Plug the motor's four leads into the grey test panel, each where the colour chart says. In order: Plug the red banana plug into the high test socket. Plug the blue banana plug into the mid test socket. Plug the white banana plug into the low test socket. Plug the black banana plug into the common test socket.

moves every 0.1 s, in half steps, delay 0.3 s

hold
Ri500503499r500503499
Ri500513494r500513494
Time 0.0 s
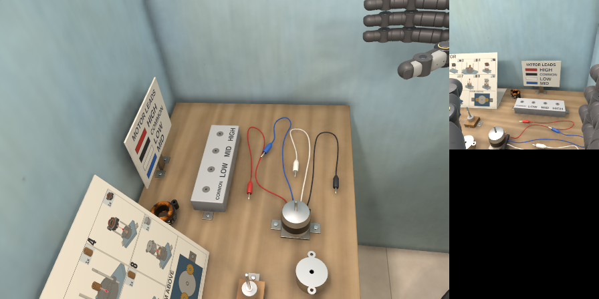C548 R558591383400507498499514599152t500408676i530590678m500590678r470590678e652474403

Ri500521490r500521490
Ri500528482r500528482
Ri500521485r500521485
Ri500512490r500512490
hold
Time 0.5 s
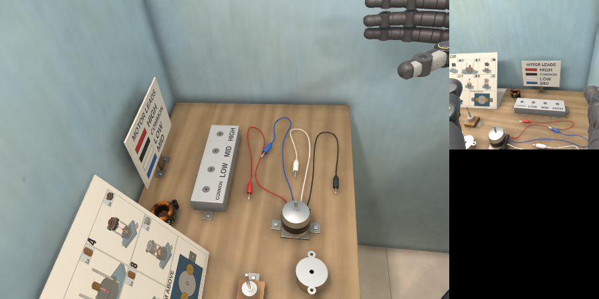C548 R558591383400507498499514599152t500407676i530614666m500590678r470614666e652474403

Ri500508494r500508494
Ri500507494r500507494
R488502503501502495500t500504500m500497500
R467506508501502486500t500507500m500493500
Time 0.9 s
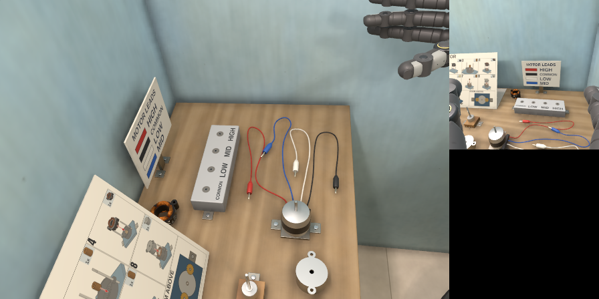C548 R558591383400507498499514599152t500407676i530619662m500590678r470619662e652474403

R443512510499506470500t500510500m500490500
R426520516495514456500t500511500m500489500
R421520517492520451500t500510499m500489499
R429520514489526451500t500508499m500496499
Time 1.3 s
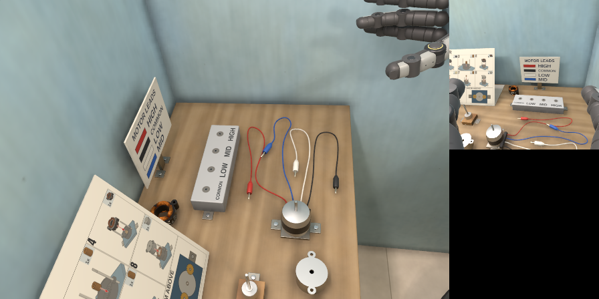C548 R551593385402518500502514599146t500414676i530625657m500583679r470625657e648468396

R438520514487530454500t500506499m500497499
R447520508487530459500t500497501m500496501
R459516506489526469500t500507503i500497502m500478502r500497502
R469512507491524477500t500498500i500500499m500498500r500500499
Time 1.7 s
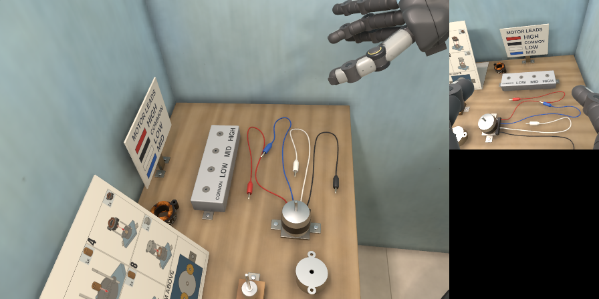C548 R535599389417554514528518594126t500425676i530625657m500574678r470625657e638456376

R474512506490524480500t500503499i500501499r500501499
R473512505490522480500
R473512505490522480500t500501499
R478510506493520484500
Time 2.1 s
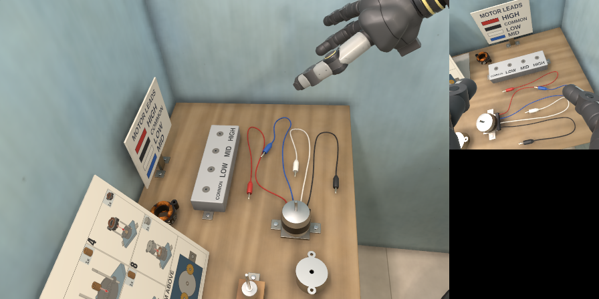C548 R529603391429567522545520587118t500425677i530624657m500566679r470624657e630453365

R483508503495516487500
R485508502494516490500
R486508504495516491500
R486510504495516491500
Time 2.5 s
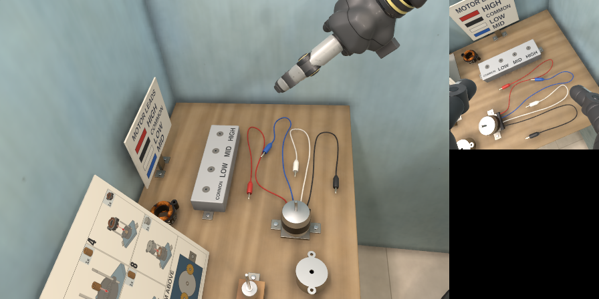C548 R524605392441576526559519579122t500426676i530625657m500571678r470625657e622453355

R488510503495516491500
R485508502495516491500
R485508502495516491500
R485508502495516491500
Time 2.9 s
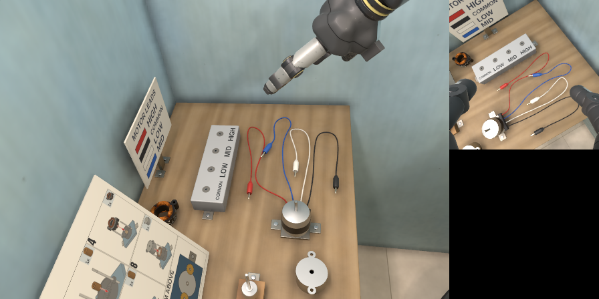C548 R521607392449581529569519570122t500426676i530625657m500571678r470625657e614454347

R486510504493516492500
R486510504493518492500
R484510505493518492500
R484510500496518493500
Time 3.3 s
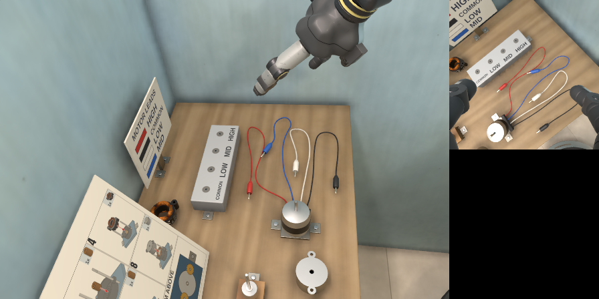C548 R518610393458586530579518558122t500426676i530625657m500571678r470625657e605456335

R485510502496518493500
R486510504494518494500e460530452
R486510504493518492500e464530463
R484512505493522492500e459536462
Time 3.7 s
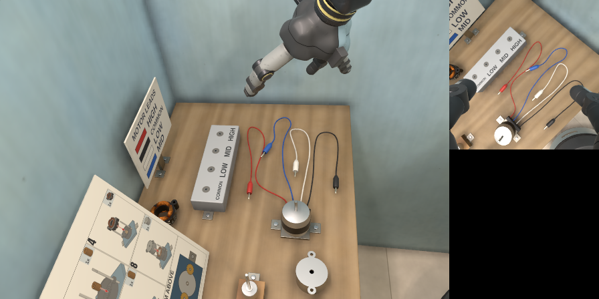C548 R515612393466589531586516548122t500426676i530625657m500571678r470625657e595462322

R474522506492532491500e439556445
R465530507490542487500e423580437
R459532506490546487500e421594442
R460534507493544488500
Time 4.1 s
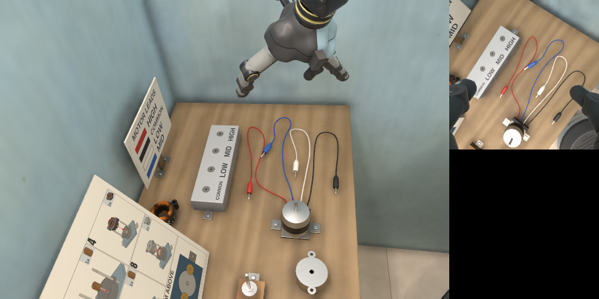C548 R511615395477592531594513530122t500426676i530625657m500571678r470625657e585470313

R461538509497542488500
R463542508503536489500
R468540505507526491500
R481526504506516494500
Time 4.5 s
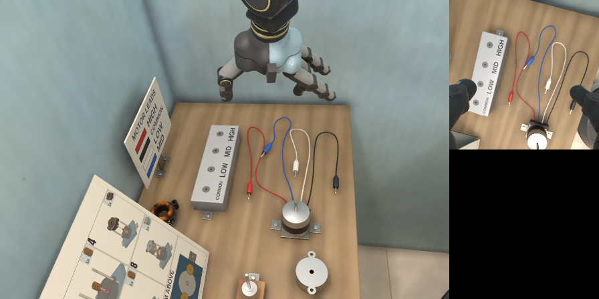C548 R502623397499595530600503493122t500426676i530625657m500571678r470625657e569492302

R493510504503506498500
R499502503
hold
R502500499
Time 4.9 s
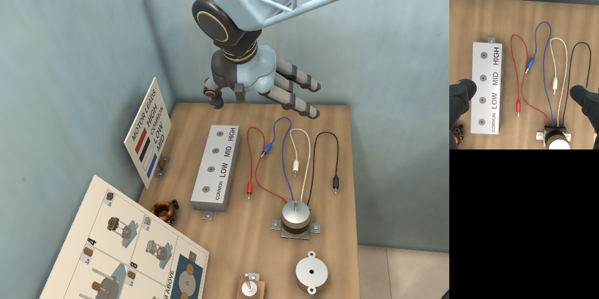C548 R498628397506594533598500482122t500426676i530625657m500571678r470625657e562505299

R501504490t500505500m500496500
R502510476501500497500t500508500m500492500
R502524460503496493500t500511500m500489500
R501542446505490492500t500510500m500489500
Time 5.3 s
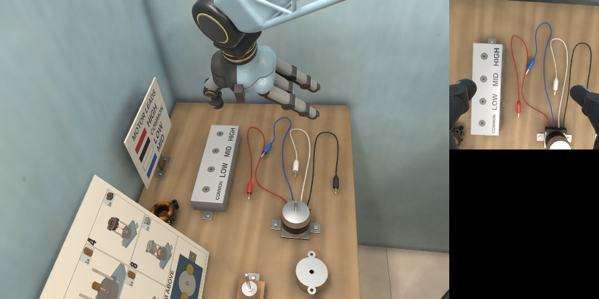C548 R499629397506594534598500483121t500427676i530625657m500571678r470625657e562505298

R502558441503480493500m500489500
R501564446503468493500t500505500m500488500
R501572455501462495500t500505500m500494500
R502576460501460495500t500507500m500495500
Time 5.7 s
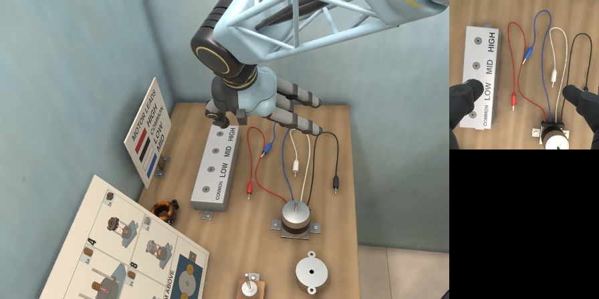C548 R499639384507593537600495494096t500438676i530625657m500556678r470625657e561509290

R502570468501466497500t500509500m500496500
R499558479500480500500t500509500
R501546490500490500500t500501500i500499501m500493500r500499501
R501536497t500512499i500495504m500476497r500495504
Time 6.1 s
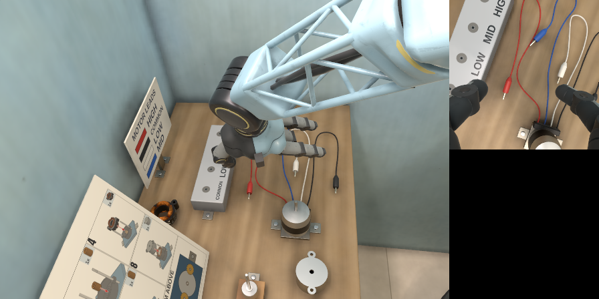C548 R499653377501592539598492519084t500443676i530625657m500550678r470625657e560513287

R502520499t500502500i500499500m500500501r500499500
Rt500505500i500499500m500496500r500499500
R500500500t500499500i500503497m500512501r500503497
R500500500
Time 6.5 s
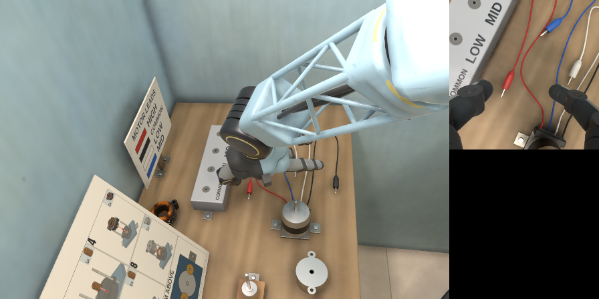C548 R499661376499592539597491523063t500451676i530622659m500538678r470622659e558517288

Ri500501499r500501499
R501504502496502498500i500501500r500501500
R499510505489502497500
R499522510485502498500
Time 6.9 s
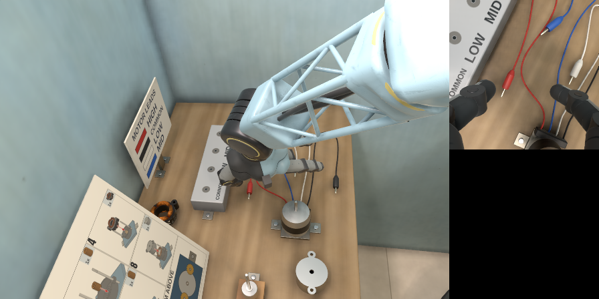C548 R499661376499592538597491523072t500451676i530624657m500546678r470624657e558517288

R499536510484504496500
R500542504486502497500
R498538501
R500528500
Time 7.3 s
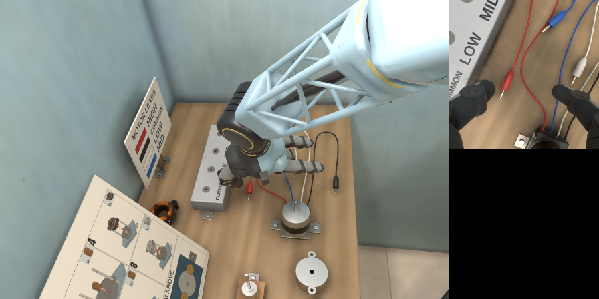C548 R499666377502595530597491521073t500451676i530625657m500547678r470625657e556519298

R502518499
R504512500
R509512499
R518510499
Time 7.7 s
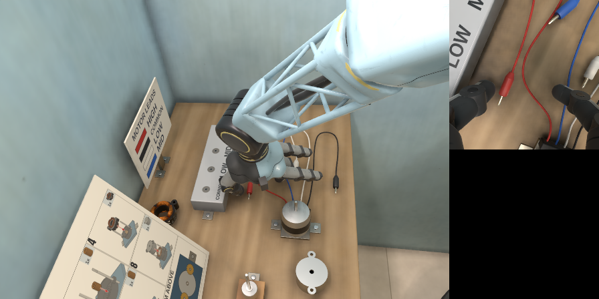C548 R499672377502596527597492522072t500451676i530625657m500547678r470625657e555522301

R526510496
R534510494
R534510494
R534510498t500504501
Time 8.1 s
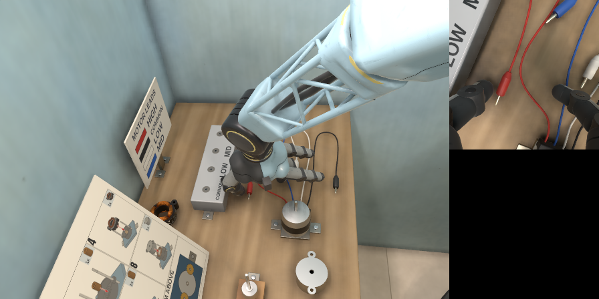C548 R501672377500596527597494521076t500447675i530625657m500547678r470625657e556520302

R535510500500500493500t500505501
R534510503t500506501
R530510503t500508500
R520508502
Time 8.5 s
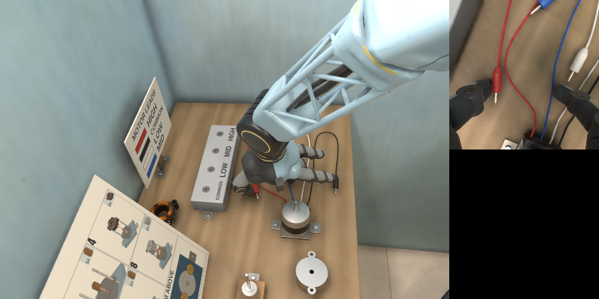C548 R508672376500596527597494521078t500446676i530625657m500547678r470625657e557516302

R504502500t500509500
R495498503496496493500t500508500
R491498508486486492500t500506500
R488496512479480492500
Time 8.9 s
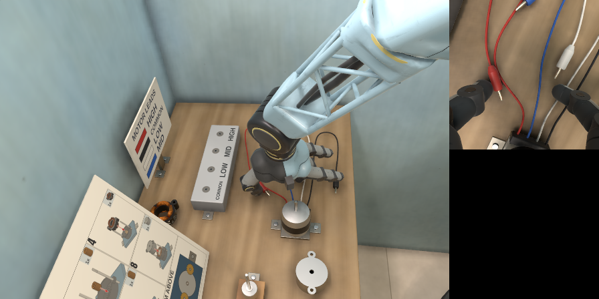C548 R510672376501596526597493521074t500450676i530625657m500547678r470625657e557515303

R481492511474478492500t500501500
R475488508473478493500t500497500
R473488509474478495500t500496500
R474490511474478495500t500496500
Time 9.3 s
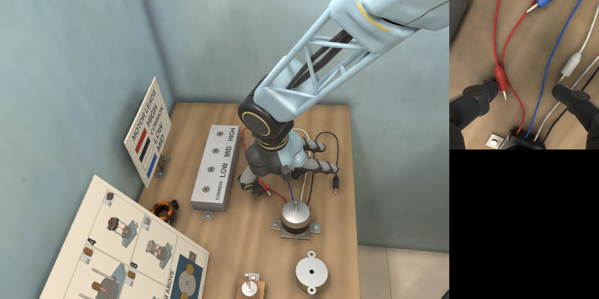C548 R507671378504599513593492535069t500455676i530625657m500547678r470625657e558513317

R476490510474480495500t500497500
R482492509479484496500
R491496505
R497500499
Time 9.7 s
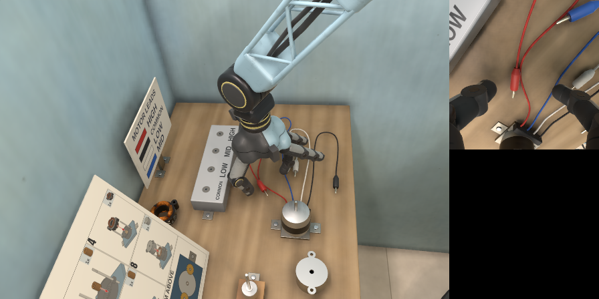C548 R501669379508600495586496551072t500452676i530625657m500547678r470625657e559515334

hold
hold
hold
R500498500498506501500t500502497m500498497
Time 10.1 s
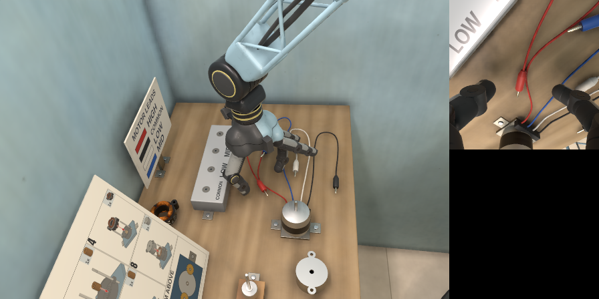C548 R500668379509599491584498554073t500451676i530625657m500547678r470625657e559516337

R498498501498512501500t500505492m500494492
R498502501498510501500t500509487m500491487
R499506498t500510484m500490485
R500508500t500511488m500490489
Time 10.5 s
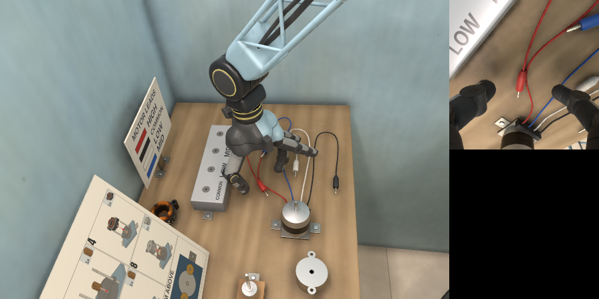C548 R500668380508599490587498550068t500453674i530625657m500544675r470625657e559516338

R500508500m500490495
R500508500t500505497m500490498
R500508500t500503500m500495500
R500508500t500503501m500495500
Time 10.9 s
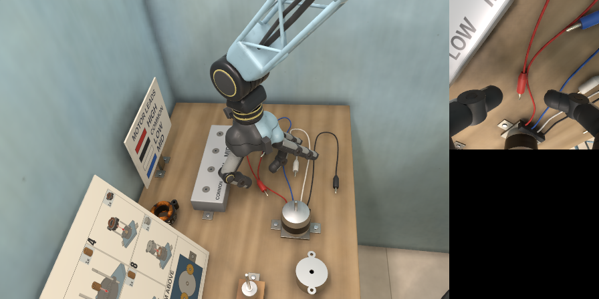C548 R500670379507599489587499548043t500466658i530625657m500531660r470625657e559517339

R500510500t500505502
R500512500t500504500m500498499
R500514500t500509497i500497502m500489495r500497502
R500514500t500502500i500499500m500499500r500499500
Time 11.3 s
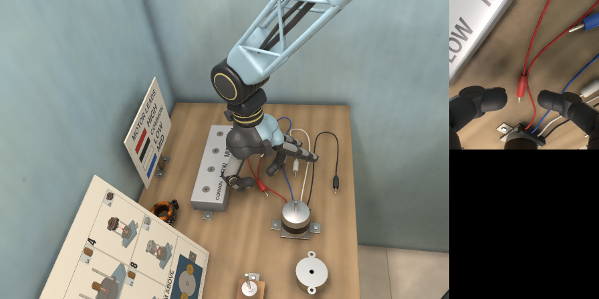C548 R500672379507599489587499549032t500470658i530625657m500525660r470625657e558518339

R500516500t500501499m500496499
R500518500t500499502i500503498m500505503r500503498
R500520500t500500501
R500516500t500500501
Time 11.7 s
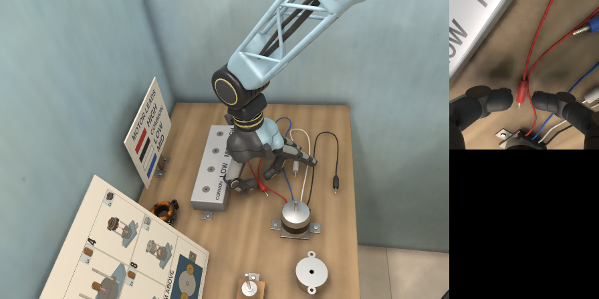C548 R500675379507599489587499549022t500475657i530623658m500520659r470623658e558521339

R501510502m500502500
R503508501i500499501
hold
Ri500498501m500501501
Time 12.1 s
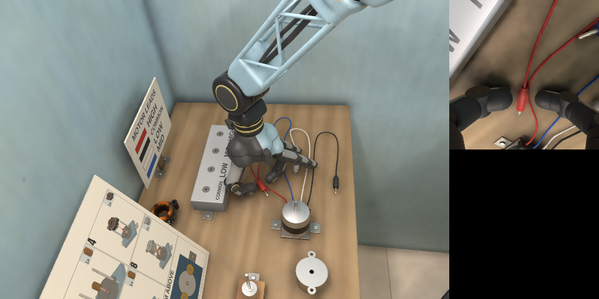C548 R500678379507599490587499549025t500475657i530626656m500523660r470625657e557523340

hold
Ri500498502
hold
Rt500499502i500498502
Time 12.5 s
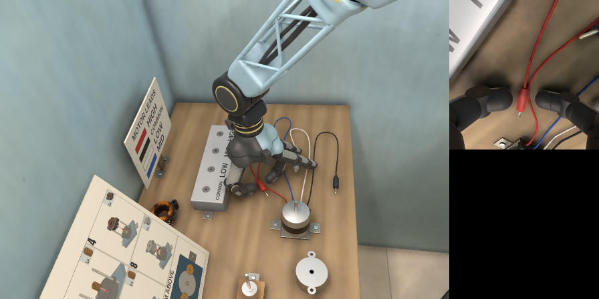C548 R500678379507599490587499549025t500475657i530625656m500523659r470625657e557523339

Ri500497502m500502502
hold
hold
Ri500498502
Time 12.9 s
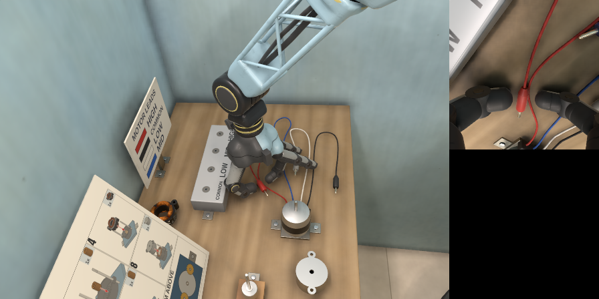C548 R500678379507599490587498549025t500475657i530625656m500523660r470625657e557523339

hold
Rt500501501i500499502m500500501
Rt500504501i500500501m500496501
Rm500495500
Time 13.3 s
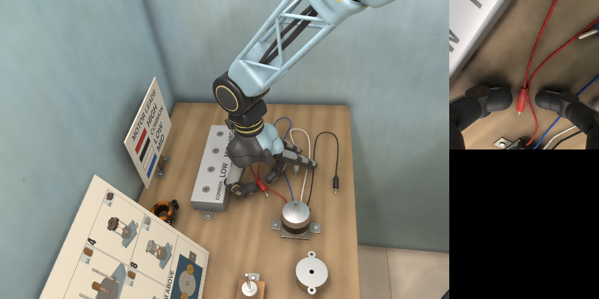C548 R500678379507599490587499549025t500475657i530625656m500523660r470625657e557523339

Rt500504500
Rt500503500m500495500
Rt500503500m500495500
hold
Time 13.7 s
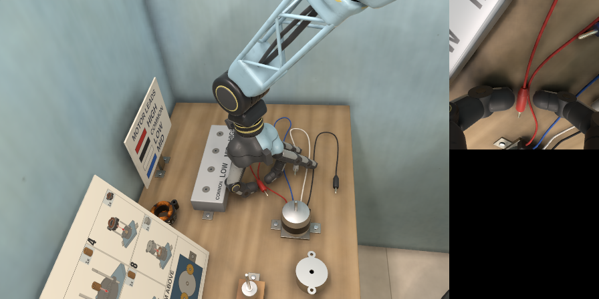C548 R500678379507599490587498549017t500478657i530625657m500518660r470625657e557523339

Rt500503501m500496501
Rt500503501m500496501
Rt500503501m500499501
Rt500506497i500498502m500489494r500498502
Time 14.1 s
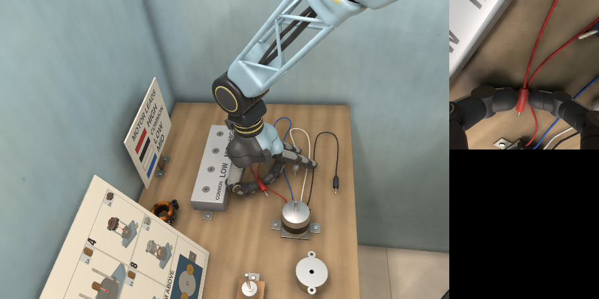C548 R500678379508599490587498549010t500481657i530625657m500514660r470625657e557523339

Rt500513492i500495504m500478486r500494505
Rt500518488i500491508m500470478r500493506
Rm500471479r500492506
Ri500493506r500492506
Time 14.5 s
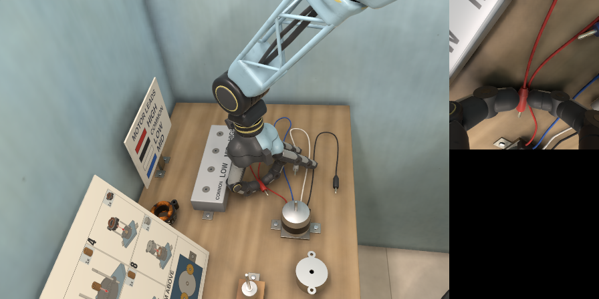C548 R500678380508599490587498549006t500483657i530625657m500512659r470623658e557523339

Rt500518490i500491507r500492506
Ri500491508m500471480r500492505
Ri500492506r500492505
R499506498r500492505
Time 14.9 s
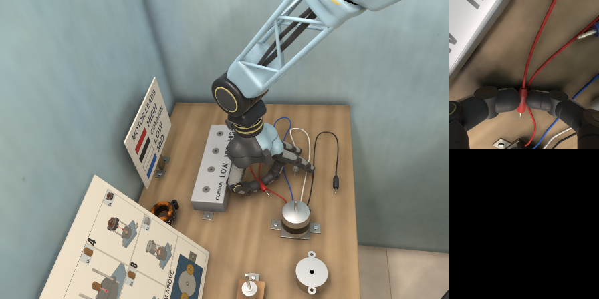C548 R500678380508599491587497549004t500484656i530624658m500511659r470614666e557524339

Rt500518489i500493506m500470479r500492505
hold
hold
Ri500492506r500492505
